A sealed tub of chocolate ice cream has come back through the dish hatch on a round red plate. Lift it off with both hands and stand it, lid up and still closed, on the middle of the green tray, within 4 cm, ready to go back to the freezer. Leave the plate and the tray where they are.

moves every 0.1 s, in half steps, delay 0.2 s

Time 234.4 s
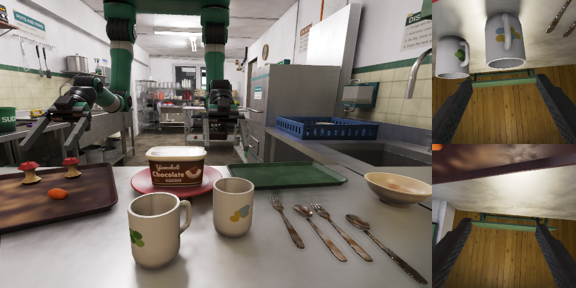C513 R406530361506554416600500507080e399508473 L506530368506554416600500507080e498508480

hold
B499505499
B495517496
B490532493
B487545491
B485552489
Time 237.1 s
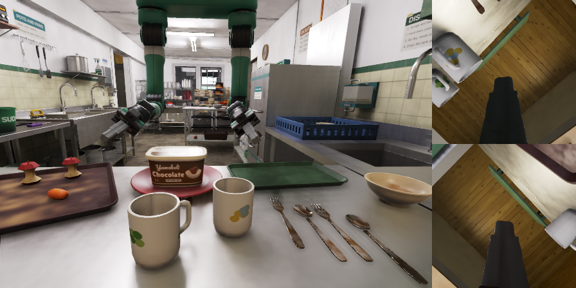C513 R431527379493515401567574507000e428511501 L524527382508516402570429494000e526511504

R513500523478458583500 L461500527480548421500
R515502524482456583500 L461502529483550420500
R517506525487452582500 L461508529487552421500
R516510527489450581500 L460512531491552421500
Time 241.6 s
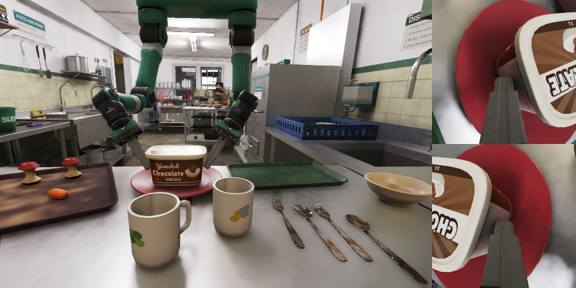C513 R451552398558576470418550472000e422504476 L492552401449576460414452516000e526507486

R508460501 L491460501
R508468501 L491468501
R508478501
L492488499
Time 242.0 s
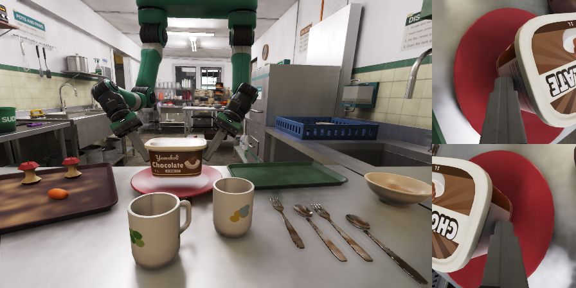C513 R451546398557576470418550472000e422503476 L492546401449576460414452516000e526507485

hold
hold
hold
R520496503 L501494503
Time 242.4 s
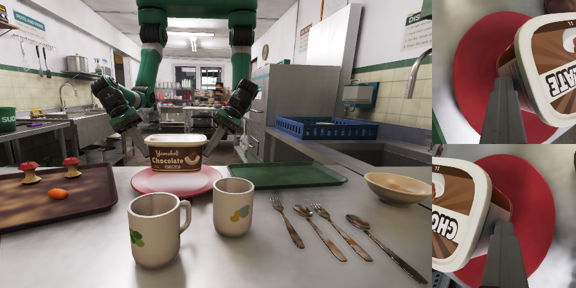C513 R451544398557576470418550472000e422503476 L492544401449576460414452516000e526507485

R532492505 L513492505
R552488507 L533488509499500502500
R570486511501496498500 L551486511
R590484514 L573484516499498502500
R608484518501494496500 L588484520
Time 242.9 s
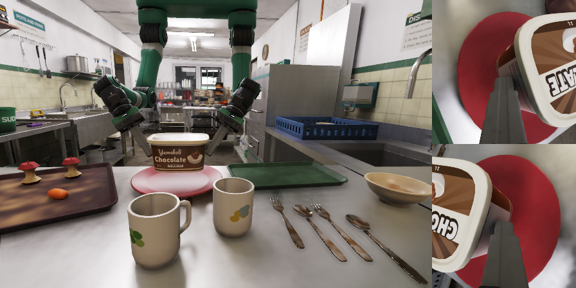C513 R454543399557576470418550472000e424504476 L496543402450576460414452516000e528507486

R624486519499494496500 L606486523499498502500
R636490523499494496500 L618490525499498502500
R644494524499494496500 L626494528499498502500
R646496524501494496500 L629496529499498502500
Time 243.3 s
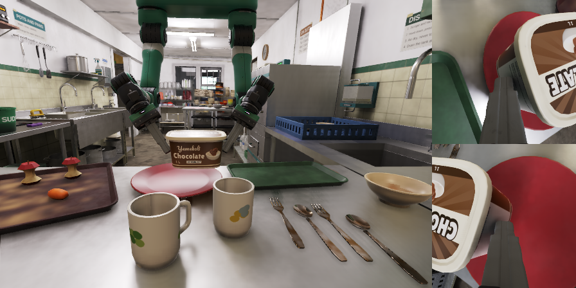C513 R469541401558576471419550470000e430504478 L510541405450576459414452514000e532508488

R648496523501494496500 L629498529499498502500
R648496523501494498500 L630500527499498502500
R648496525499492497500 L630500527499496502500
R648496525 L630500527
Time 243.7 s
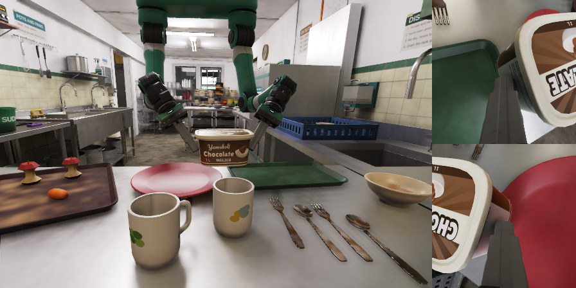C513 R491541404559576472420550469000e438504477 L531541409451576457413452513000e539507488

R648498525499494496500 L629502529501496503500
R648500525501494496500 L629504529
R642506523501494496500 L624510527501498503500
R630514521 L612518525499498502500
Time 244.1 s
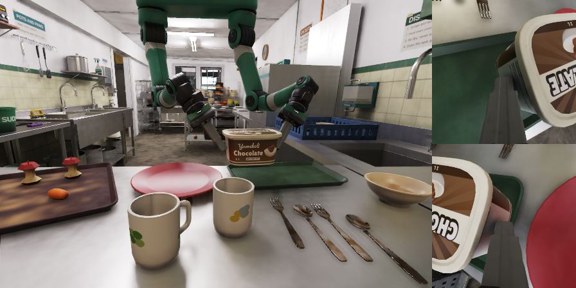C513 R512541408559576474420550467000e447500476 L553541414452576456413451510000e549504487

R610528518499494496500 L592532521
R587540517 L570544518
R561546512 L545550511500500500500
R540546507 L523550508
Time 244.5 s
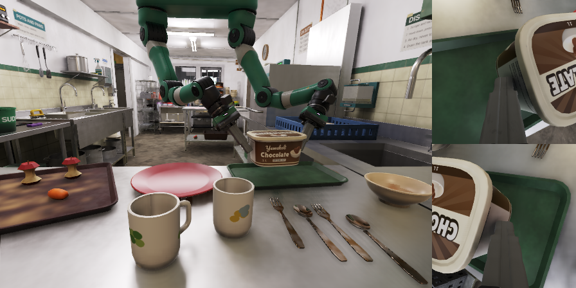C513 R530545411560576475421551465000e457495473 L571544418453576455413451509000e558500485

R524538504 L508544503
R516528501 L499536502
R512516502
L494512500
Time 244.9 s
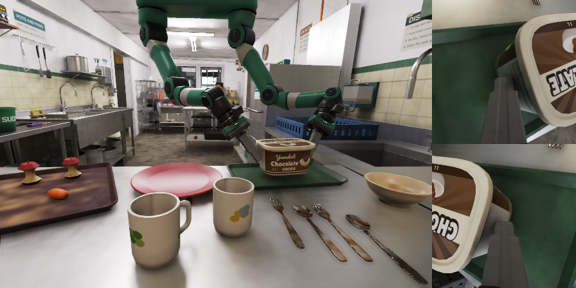C513 R536552412560576476422551464000e460493472 L576551419453576455413452508000e560498485

hold
hold
hold
hold
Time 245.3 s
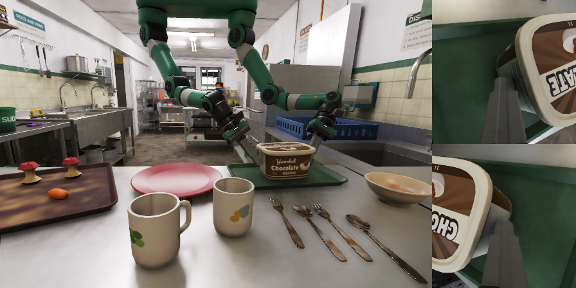C513 R536554412560576476422551464000e460493472 L577553419454577455413452508000e561498485

R509498499 L490504499
R509502499 L490506499
R509504499 L490510499
R508506501 L492510499
R508506501 L492510499
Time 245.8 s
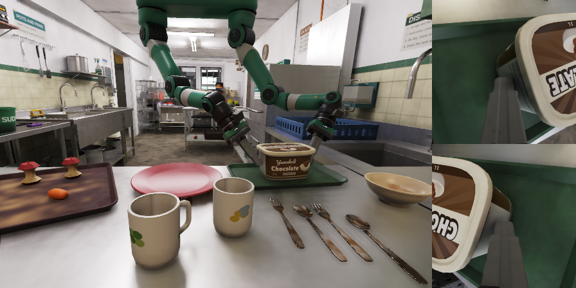C513 R536555412560576476422551464000e460492471 L576554419454577455413452508000e560498485

R508506503 L492512499
R500500500500500500500 L500498500500500500500
hold
hold
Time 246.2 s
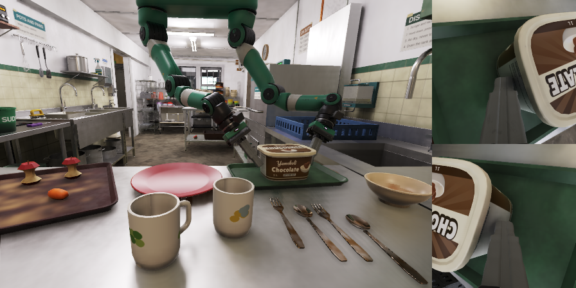C513 R536555411561575476422551464000e460492471 L577555419454577455413452508000e561498485

hold
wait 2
R496500501 L504500501
R485498499 L512498502498500499500
R472492497 L528492505494500498500
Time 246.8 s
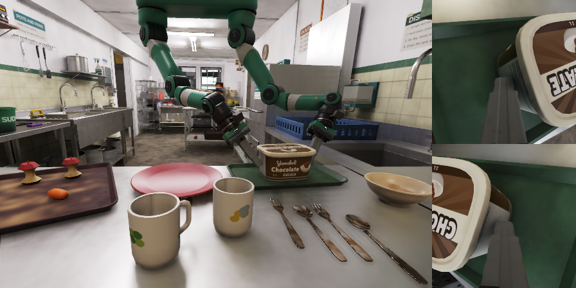C513 R536555412560576476422551464000e460492471 L577554419454577455412453508000e561498485

R458484494 L541482510492498497500
R448464497 L550460515489498494500
R447442501500500500540 L550440519487498494540
R450422510500500500540 L544418526484496490540
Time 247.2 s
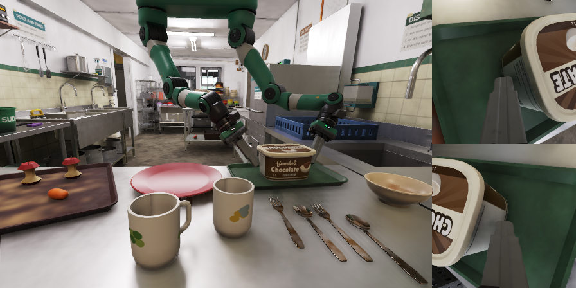C513 R531554411561576476422551464000e456496473 L581553420455576453412454509000e563497485

R456408517500500500540 L536406529484496490540
R461404523500498500540 L529400533484496492540
R464406524500498500540 L522404535486496493540
R471420522500500500540 L517418531486498493540
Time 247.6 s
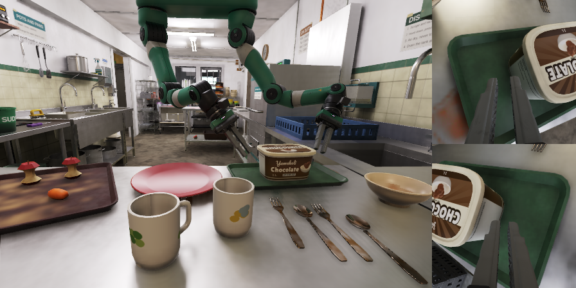C513 R524542413561576476422551464023e451500477 L588541423460574446409459510029e564498490

R479438518500500500535 L512436525489498494529
R487460513 L509462516
L504480508
hold
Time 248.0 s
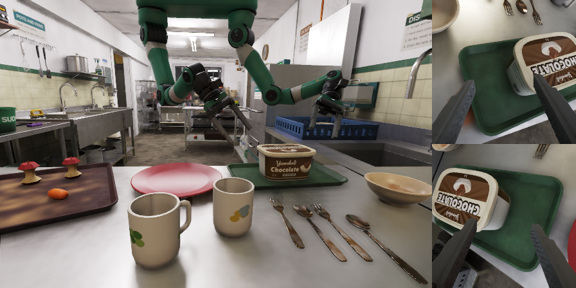C513 R519529416561575475422551464080e449501478 L591528428464572440408463512080e564499493

hold
R500500500
hold
hold
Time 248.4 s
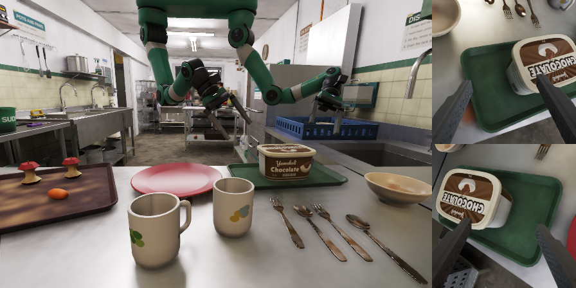C513 R519528416561575476422551464080e449501478 L591526429464571440408464512080e564499493

hold
hold
hold
hold
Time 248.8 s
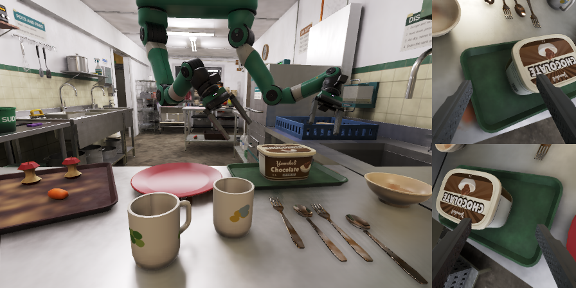C513 R519528416561575476422551464080e449501478 L591526429464571440408463512080e564499493

hold
hold
hold
hold
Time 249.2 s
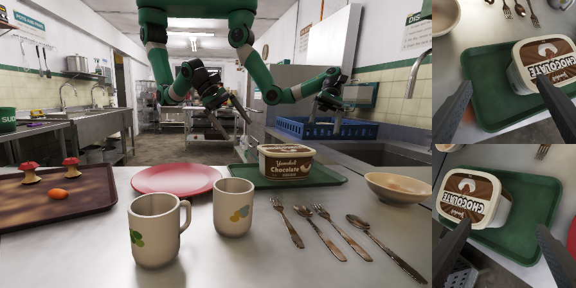C513 R519528416561575476422551464080e449501478 L591526429464571440408463512080e564499493

done
